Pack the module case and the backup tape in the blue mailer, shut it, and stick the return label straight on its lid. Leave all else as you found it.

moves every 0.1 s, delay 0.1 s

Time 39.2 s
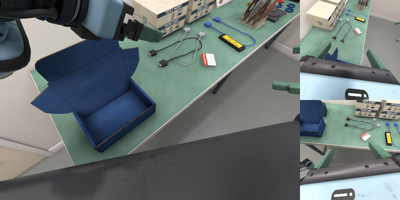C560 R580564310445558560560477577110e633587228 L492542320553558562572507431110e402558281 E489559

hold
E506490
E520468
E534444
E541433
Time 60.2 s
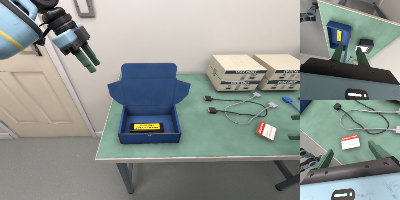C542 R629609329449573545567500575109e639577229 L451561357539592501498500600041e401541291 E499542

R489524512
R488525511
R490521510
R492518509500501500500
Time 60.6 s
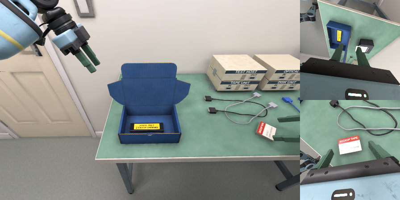C542 R624618333449573545567500574109e636582233 L451561357539592501498500600041e401541291 E499542

R492515508
R493511506
R496507504
R499504501
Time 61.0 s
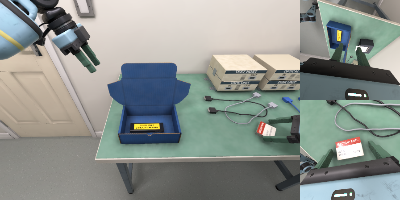C542 R622623336450573546568500574109e634586235 L451561357539592501498500600041e401541291 E499542

R500501500
hold
R500500500500500500465
R500500500
hold
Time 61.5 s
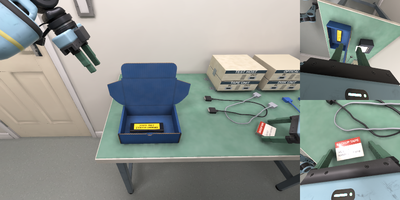C542 R622623336450573546568500574102e634586235 L451561357539592501498500600041e401541291 E499542

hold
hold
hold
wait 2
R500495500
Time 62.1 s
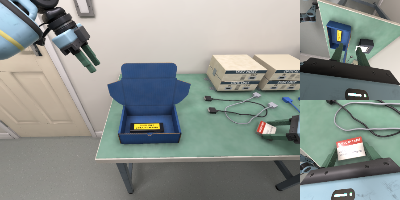C542 R622623336450573546568500574079e634586235 L451561357539592501498500600041e401541291 E499542

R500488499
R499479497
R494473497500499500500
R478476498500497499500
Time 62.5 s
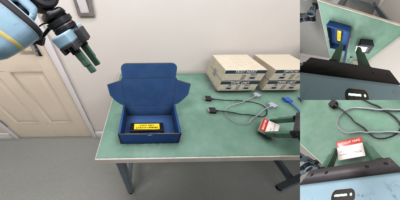C542 R621615335450573546567500574080e636582234 L451561357539592501498500600041e401541291 E499542

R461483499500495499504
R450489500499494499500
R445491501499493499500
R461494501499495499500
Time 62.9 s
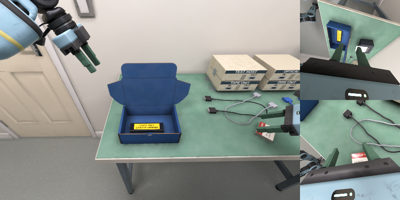C542 R601609335448575541561500579074e635583237 L451561357539592501498500600041e401541291 E499542

R484497500
hold
hold
R506500499500501500504
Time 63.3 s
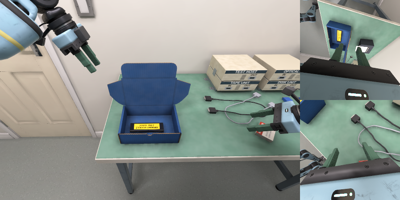C542 R597608334447575539559500580074e635583238 L451561357539592501498500600041e401541291 E499542

R513499497500501500513
R526499493500502501500
R537499490501503501510
R543498489501504501500
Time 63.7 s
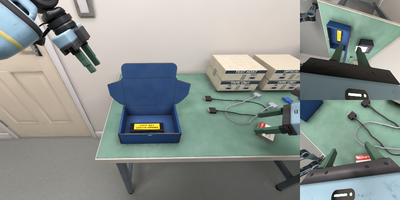C542 R609608331448574542563500578097e637580233 L451561357539592501498500600041e400541291 E499542

R545498489501504501509
R544498489501504501500
R540498490500503501504
R530499493500502500500
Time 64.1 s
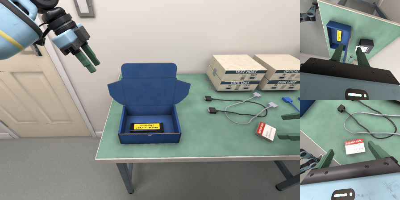C542 R628607327449573545567500575110e639577228 L451561357539592501498500600041e401541291 E499542

R519500496500502500500
R508500498
R502500499
hold
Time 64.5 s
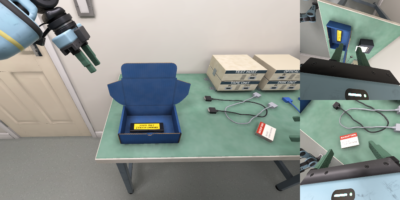C542 R631607326450573546568500574110e640576227 L451561357539592501498500600041e401541291 E499542

hold
R497504503
R493510505
R487518509
R483522512
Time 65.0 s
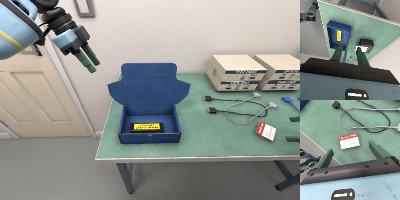C542 R627613329450573546568500574110e639579228 L451561357539592501498500600041e401541291 E499542

R484522512
R487520510
R490517509
R491516508
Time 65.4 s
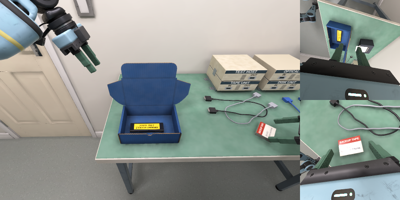C542 R622620333450573546568500574110e636584232 L451561357539592501498500600041e401541291 E499542

R494512506
R496508503
R498503501
hold
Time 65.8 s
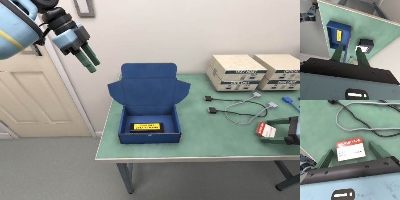C542 R620624335450573546568500574110e634586234 L451561357539592501498500600041e401541291 E499542

hold
R500500500500499500464
hold
R500500500500500500500
hold
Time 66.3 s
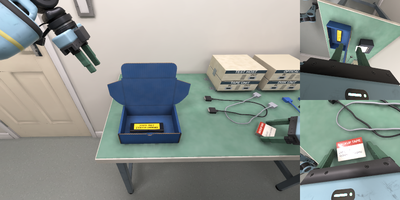C542 R620624335449573546567500574085e634586234 L451561357539592501498500600041e401541291 E499542

hold
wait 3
R501495500
R501488499
R499479498
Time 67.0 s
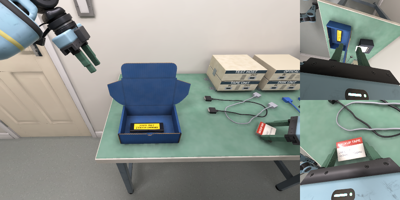C542 R620622335449573546567500574079e635585234 L451561357539592501498500600041e401541291 E499542

R494474497
R479477498500498499500
R462483500499496499500
R450488501499495499500
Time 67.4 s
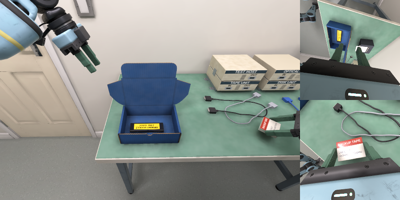C542 R614613334449574545566500575079e636582234 L451561357539592501498500600041e400541292 E499542

R446490501499495499500
R444492501499495499500
R444491501499494499500
R444491502499493499500
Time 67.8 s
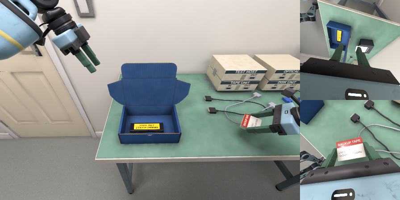C542 R590609334448576539560500580079e634584240 L451561357539592501498500600041e401541291 E499542

R444490502499491498500
R444490501499490498500
R444490500499489498500
R444491500499488497500
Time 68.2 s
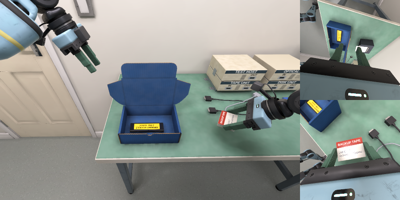C542 R566604334445578531548499588079e625589254 L451561357539592501498500600041e401541291 E499542

R444491500499486496500
R444491500499486496500
R445491500499485496500
R445493500499486496500
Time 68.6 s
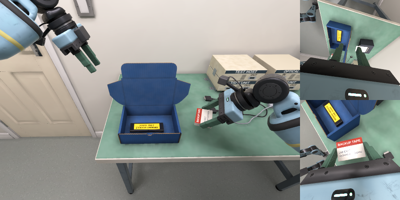C542 R541600334445581518529498596079e611590271 L451561357539592501498500600041e401541291 E499542

R444494500499487497500
R444494500499487497500
R445494500499488497500
R447495499499490497500
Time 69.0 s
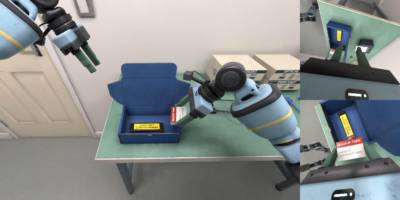C542 R517598334447585506509499600079e592588285 L451561357539592501498500600041e401541291 E499542

R452496499499492497500e462489521
R464497500500494498500e472490514
R478497500500496500500
R490498500
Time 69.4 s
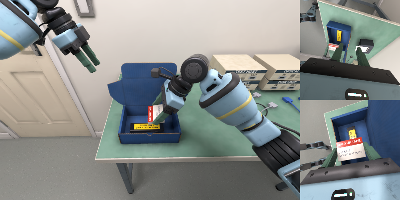C542 R498596333450587499497500600079e579584292 L451561357539592501498500600041e401541291 E499542

hold
R500500500
hold
R500500501
R498503504
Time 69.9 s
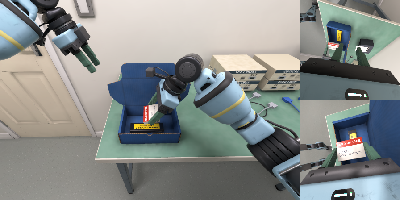C542 R497596333450586498497500600079e579584292 L451561357539592501498500600041e401541291 E499542

R496507508500500501500
R494516508
R494526506
R495532503
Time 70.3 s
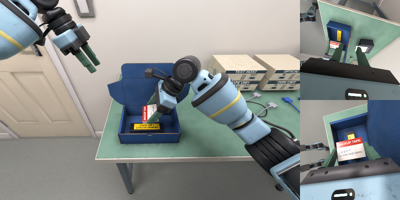C542 R495601336449586498497500600079e576586291 L451561357539592501498500600041e401541291 E499542

R496533501
R498528500
R499522499
R500517500
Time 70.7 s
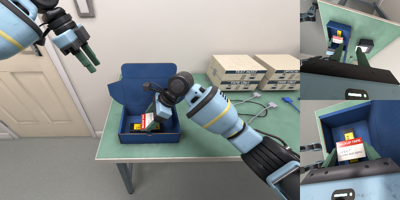C542 R494615337449586498497500600079e576592288 L451561357539592501498500600041e401541291 E499542

R500514500
R500510500
R501509500500499500514
hold
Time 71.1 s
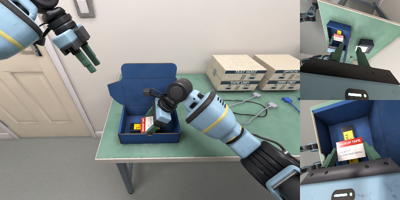C542 R494618337447585499497500600081e576594287 L451561357539592501498500600041e400541292 E499542

R499503500500500499500
hold
hold
hold
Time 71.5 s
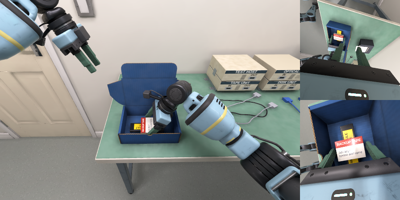C542 R494620337448586498496500600093e576594287 L451561357539592501498500600041e401541292 E499542

hold
R501494500 L501506499
R501486500 L503514498
R502474500e503487508 L505525496501499500500
R503464499 L507531495
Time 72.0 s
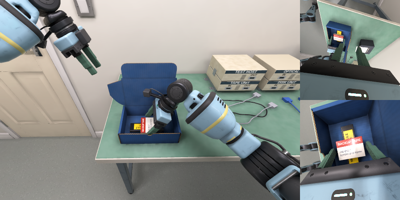C542 R494614337448586498496500600093e576591288 L453567356539592502497499600041e399545291 E499542

R505457496 L506527496
R508454493501498500496 L504518497
R514461493506492497500 L502509498
R519472494512486495490
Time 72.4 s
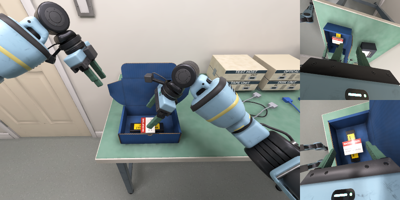C542 R497597335449586499494498600089e579583292 L454575354539592502497499600041e397550290 E499542

R522481496517480493500
R525487498520475491495
R526489500521472490500
R525489502521472490494
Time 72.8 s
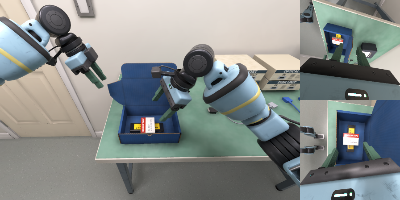C542 R507589333458590508461474588078e587578292 L455575354539592502497499600041e397550290 E499542

R524488505520472489500
R523487507518471488494
R521486509517471488500e515480500
R520486510516470487493
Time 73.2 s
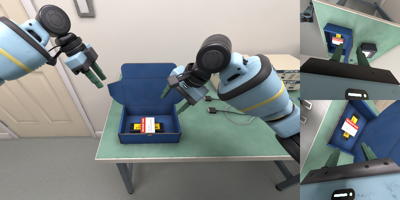C542 R517584336467592519424462553066e595570292 L455575354539592502497499600041e397550290 E499542

R519485511515469487500
R518485513514469488494
R517486514513469488500
R516486515511468487492
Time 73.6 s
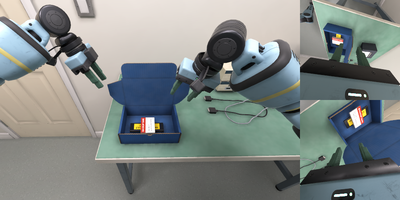C542 R526578341473593527405471505053e599563292 L455575354539592502497499600041e397550290 E499542

R514486516509467488500
R512487517508466489496
R511490516507465491500
R510492516505465492500
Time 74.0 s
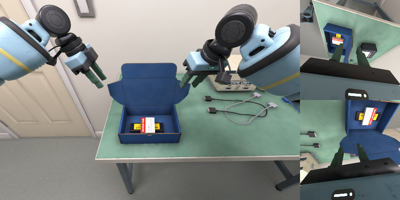C542 R532572349474593526415491448041e599557292 L455575354539592502497499600041e397550290 E499542

R508495515504465493500
R505498514503464495500
R504501512503464498500
R503504509502464500500
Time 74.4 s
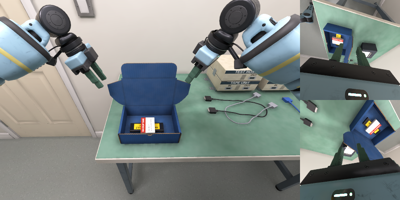C542 R535571355469594516453499412041e596554294 L455575354539592502497499600041e397550290 E499542

R502508507502465501500
R500511505502467502500e492499503
R499510503502476502500
R500506502501485502500
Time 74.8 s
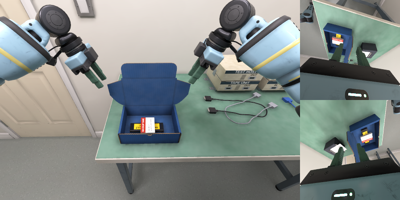C542 R535575357462592502497501400041e593554296 L455575355539592502497499600041e397550290 E499542

R500503500500493501500
hold
hold
hold
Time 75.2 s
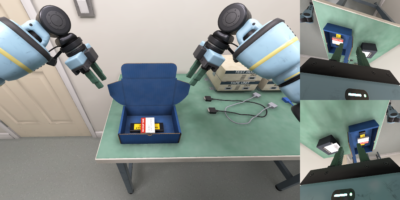C542 R535575357461592500503501400041e592554296 L455575355539592502497499600041e397550290 E499542

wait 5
R498506501500499500494 L505500502
R495513501499499500485 L510502504499501501492
R492521501 L515508506499502501500
R491524501499500500496 L516514505499502500490
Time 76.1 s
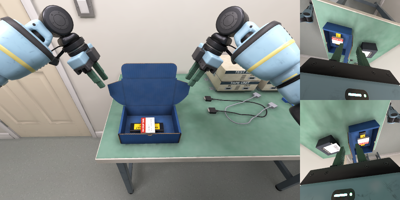C542 R533579358461592499504500400026e591557296 L457576356539592501498500600033e401550292 E499542

R492520500 L514519503
R494514499 L510520501500500500496
L507517500
R499502500 L505511500
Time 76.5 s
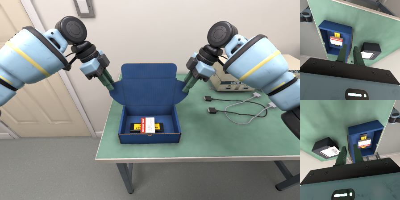C542 R530587358461592498504499400022e590560296 L463584357539592500499501600022e403554293 E499542

hold
hold
L500500500
R500500500500500500478 L500500500500500500478
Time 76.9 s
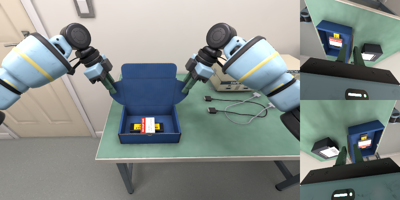C542 R530587358461592498504500400022e590560296 L464586357539592500499500600022e404555293 E499542

hold
hold
hold
hold
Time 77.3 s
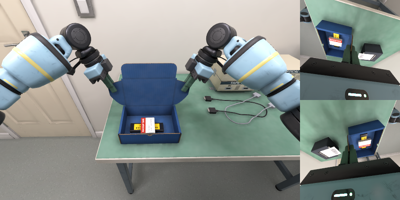C542 R530587358461592498504499400002e590560296 L464586357539592500499500600002e404555293 E499542

hold
R500500499500503500500 L500500499500497500500
R500500498500507500500 L500500497500493500500
R500500496500513500500 L501500495500487500500e488500495
R499500494500518500500 L501500494500482500500e485500493
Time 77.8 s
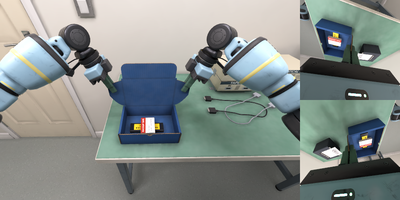C542 R530587357461592502493500400002e592562295 L464586356539592505488500599002e400555291 E499542

R499500493500521500500 L502500493500479500500e486501493
R498500493500522500500 L503500493499477500500
R497500493500523500500 L503500493499477500500
R496500493500523500500e508501496 L504500494500477500500
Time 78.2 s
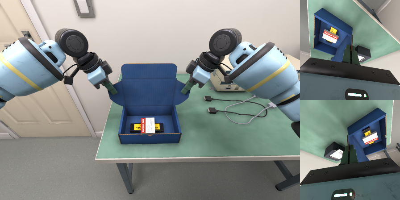C542 R530587354464592515461500408002e597565292 L465586353535592517457500590002e395556288 E499542

R496500494500523500500 L504500494500477500500
R495500494500523500500 L505500494499477500500
R494500494500523500500 L506500494499476500500
R494500495500523500500 L506500495499476500500
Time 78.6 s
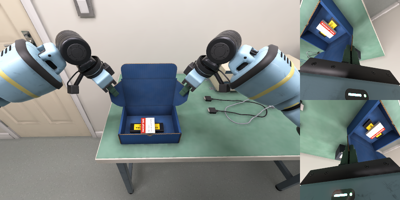C542 R528587351471592527432500427002e599565291 L466586350527592528428500569002e393556288 E499542

R493500495500523500500 L507500496500477500500e506495504
R493500496500523500500 L507500496500478500500
R492500496500522500500 L508499497499478500500
R492500497500522500500 L508499497499477500500
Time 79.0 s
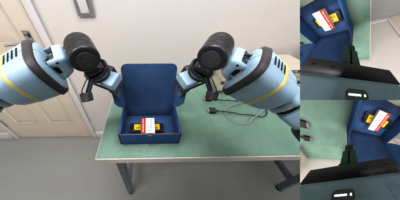C542 R526587349482592535411500455002e596566292 L469586349516592536409500540002e396555289 E499542

R491500498500523500500 L509500498500477500500
R491500498500523500500e483496508 L509500498500478500500
R491500498501521500500 L509500498500479500500
R492500497502519500500 L509500497502481500500
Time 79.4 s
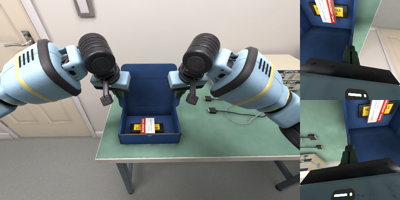C542 R523587348495592539401500489002e590565295 L472586348503592540400500506002e403554292 E499542

R494503493508512500500 L507503494508487500500
R495506489514505500500 L505506490514494500500e493504497
R497508486518501500500 L503508486518499501500
R497509485519499500500 L503509485519501501500
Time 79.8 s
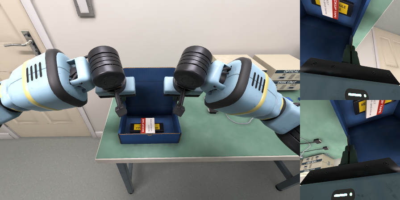C542 R522589344500581559400498503002e591569293 L473588343497581559400502492002e401556292 E499542

R498512486520498500500 L503511486519501501500
R498513487520498500500 L503512487519501501500
R498514487520499499500e510514490 L502513488519502501500
R498514488520499499500 L502513489519502502500
